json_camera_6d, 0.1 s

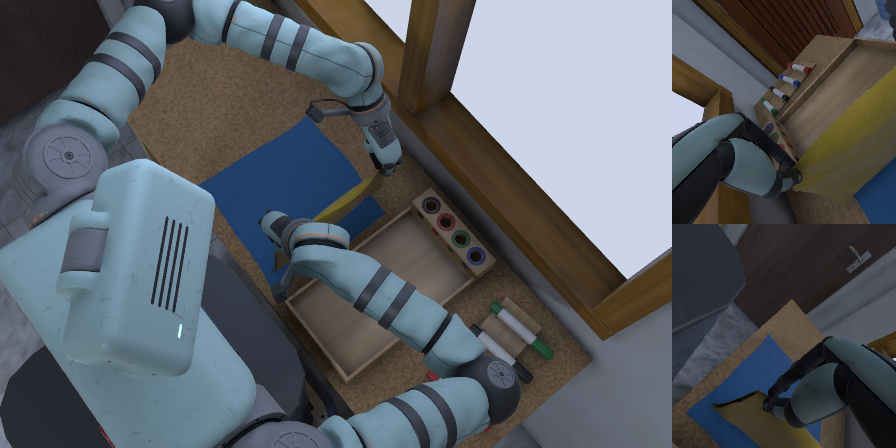R -92 31 1268, 0 33 95, -62 -74 25, 0, tips 13 29 104, 15 41 104, 5 38 52. L 76 -95 1311, 0 33 94, -62 -74 26, 0, tips 13 -34 103, 14 -46 105, 5 -38 53. Base. Camera 1352, 0 -33 -94
{"right": {"position": [-0.092, 0.031, 1.268], "rotation": [-0.783, 0.588, -0.203, -0.622, -0.740, 0.255], "gripper": 0.000, "thumb": [0.013, 0.029, 0.104], "index": [0.015, 0.041, 0.104], "middle": [0.005, 0.038, 0.052]}, "left": {"position": [0.076, -0.095, 1.311], "rotation": [-0.781, 0.588, -0.210, -0.625, -0.738, 0.255], "gripper": 0.000, "thumb": [0.013, -0.034, 0.103], "index": [0.014, -0.046, 0.105], "middle": [0.005, -0.038, 0.053]}, "base": [0.000, 0.000, 0.000]}

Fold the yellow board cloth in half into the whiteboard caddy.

{"right": {"position": [-0.070, 0.062, 1.273], "rotation": [-0.782, 0.588, -0.205, -0.623, -0.739, 0.256], "gripper": 0.000, "thumb": [0.014, 0.039, 0.100], "index": [0.016, 0.033, 0.101], "middle": [0.005, 0.038, 0.052]}, "left": {"position": [0.097, -0.064, 1.317], "rotation": [-0.781, 0.590, -0.207, -0.625, -0.737, 0.256], "gripper": 0.000, "thumb": [0.013, -0.041, 0.101], "index": [0.015, -0.037, 0.101], "middle": [0.005, -0.037, 0.053]}, "base": [0.000, 0.000, 0.000]}
